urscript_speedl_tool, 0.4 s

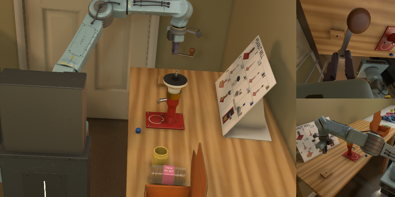R 185 872 1778, 0 100 0, 30 0 -95, 18. Camera 1064, 4 53 84, 100 -7 0

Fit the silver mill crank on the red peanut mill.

speedl(in_tool([-0.068, 0.179, -0.126, -0.01, 0.00, 1.11]), a=5)
rq_move(253)
